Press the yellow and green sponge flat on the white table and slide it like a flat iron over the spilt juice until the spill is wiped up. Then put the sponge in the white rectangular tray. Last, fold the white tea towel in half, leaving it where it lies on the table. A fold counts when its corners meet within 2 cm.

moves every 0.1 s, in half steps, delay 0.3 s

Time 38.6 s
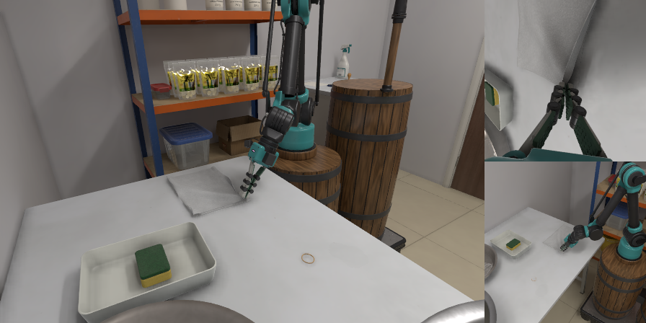C523 R501615453456586475576550542002

hold
R500498500503500497506
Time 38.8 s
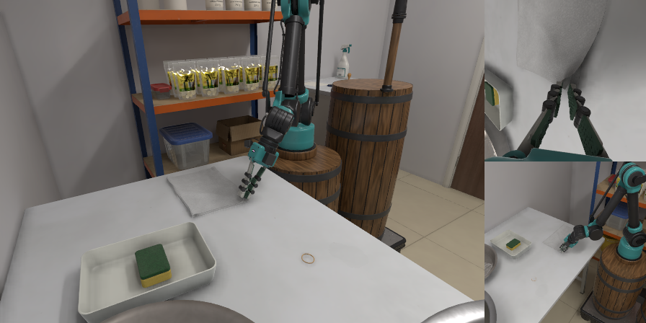C523 R501615453456586475576550542019

R496494499512500479500
R490490497521500461507
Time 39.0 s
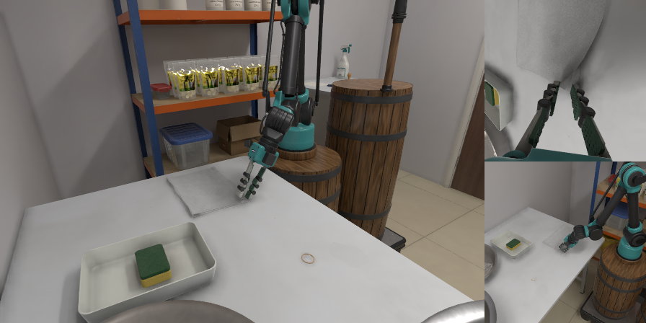C523 R501615453456586475576550542024

R490486497524500454500
R492488496524500454504
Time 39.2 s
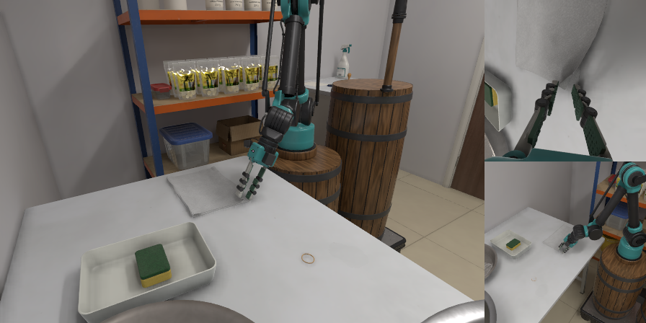C523 R501615452459588477577547543030

R492494496521500461500
R495502498516498471500
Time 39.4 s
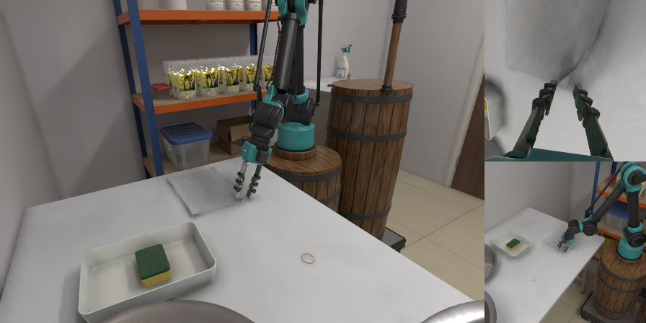C523 R500614452474595485584530546037

R503512503
R513518508503500497500
